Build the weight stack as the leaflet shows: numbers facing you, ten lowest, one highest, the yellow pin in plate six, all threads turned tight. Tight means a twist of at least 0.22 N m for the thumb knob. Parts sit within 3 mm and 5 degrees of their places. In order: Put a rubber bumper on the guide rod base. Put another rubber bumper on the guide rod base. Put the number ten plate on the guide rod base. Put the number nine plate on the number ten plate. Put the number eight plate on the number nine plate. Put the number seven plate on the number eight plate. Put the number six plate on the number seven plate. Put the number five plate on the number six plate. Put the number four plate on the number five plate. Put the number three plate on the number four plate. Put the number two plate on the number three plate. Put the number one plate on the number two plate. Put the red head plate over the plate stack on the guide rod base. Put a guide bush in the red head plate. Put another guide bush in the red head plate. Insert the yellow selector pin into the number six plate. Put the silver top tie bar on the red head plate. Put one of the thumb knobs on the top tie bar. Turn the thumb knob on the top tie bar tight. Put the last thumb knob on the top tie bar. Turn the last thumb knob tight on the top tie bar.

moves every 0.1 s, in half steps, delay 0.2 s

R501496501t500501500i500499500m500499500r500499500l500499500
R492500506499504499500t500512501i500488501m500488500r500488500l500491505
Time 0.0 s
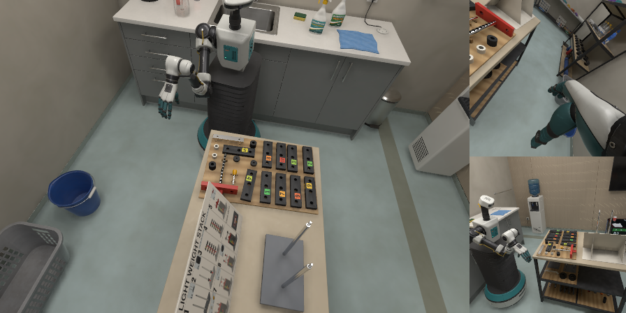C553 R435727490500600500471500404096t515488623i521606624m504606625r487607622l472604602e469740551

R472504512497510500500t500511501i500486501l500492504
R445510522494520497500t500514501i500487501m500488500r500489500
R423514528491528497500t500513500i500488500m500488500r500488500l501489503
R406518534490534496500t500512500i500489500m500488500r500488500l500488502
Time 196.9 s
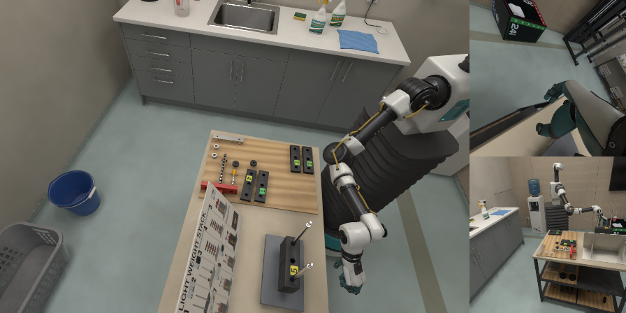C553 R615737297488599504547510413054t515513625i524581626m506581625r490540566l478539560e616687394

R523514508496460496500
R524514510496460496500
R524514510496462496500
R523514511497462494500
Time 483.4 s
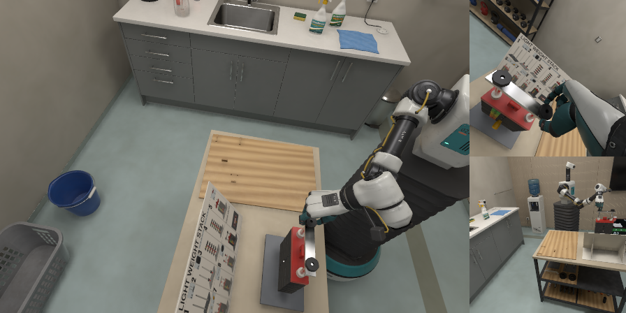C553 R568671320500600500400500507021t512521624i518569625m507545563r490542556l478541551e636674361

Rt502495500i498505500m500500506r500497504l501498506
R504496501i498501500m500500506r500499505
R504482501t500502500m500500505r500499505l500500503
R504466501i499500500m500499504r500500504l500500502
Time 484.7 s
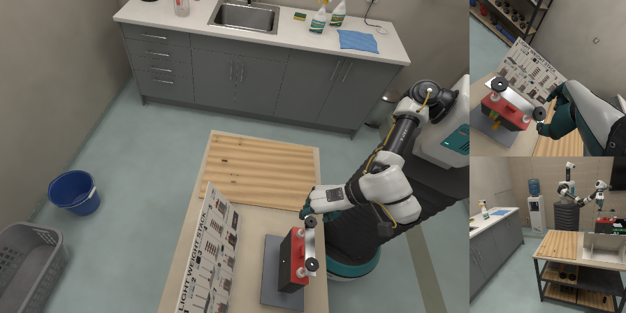C553 R568664320500600500400500508032t515514624i515579625m507543574r490540566l478539559e634669359

R536468532486500514500
R546460542482500519500
R554454550479500521500
R557452553476500524500
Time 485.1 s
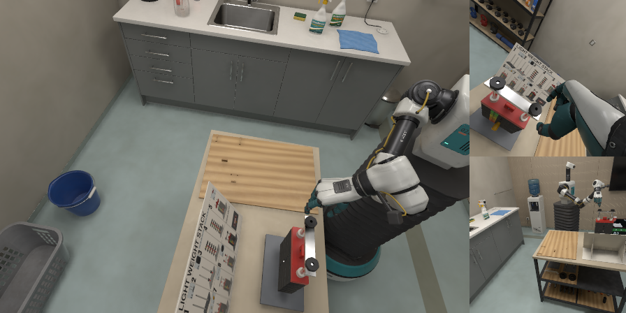C553 R572660324493599493401493508032t515514624i515579625m507543574r490540566l478539559e637673360

R557452553478500526500
R556452552479500524500
R549460545482500519500
R540468536485500516500
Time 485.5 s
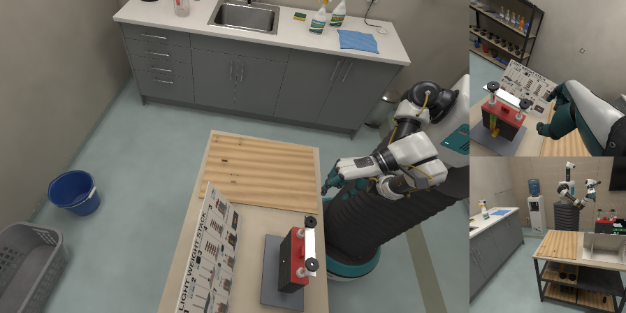C553 R582650334476594477403478510032t515514624i515579625m507543574r490540566l478539559e646680360

R529476525489500511500
R520482517493500507500
R511488511
R507494504
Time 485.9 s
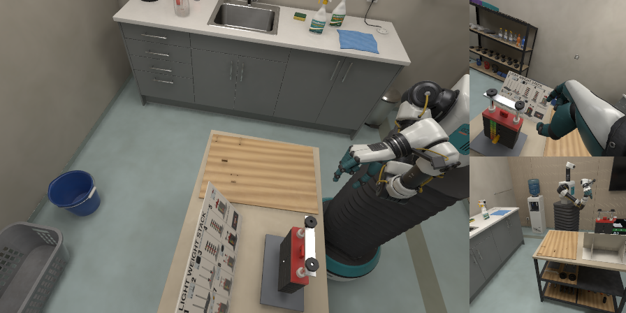C553 R589644340467588467406469513032t515514624i515579625m507543574r490540566l478539559e655683359

hold
hold
hold
hold
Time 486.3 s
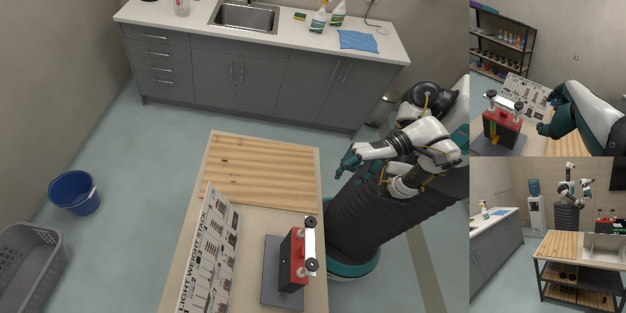C553 R589644341466588467406469513032t515514624i515579625m507543574r490540566l478539559e656682358

hold
hold
hold
hold
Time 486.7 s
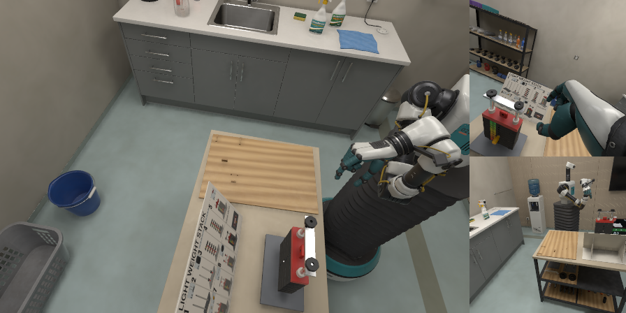C553 R590644341466588467406469513032t515514624i515579625m507543574r490540566l478539559e656682358

hold
hold
hold
hold
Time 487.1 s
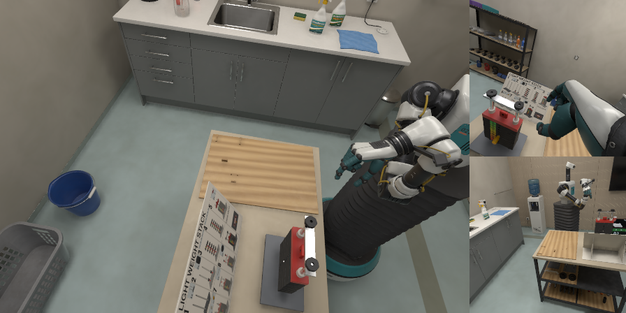C553 R590644341466588467406469513032t515514624i515579625m507543574r490540566l478539559e656682358

done
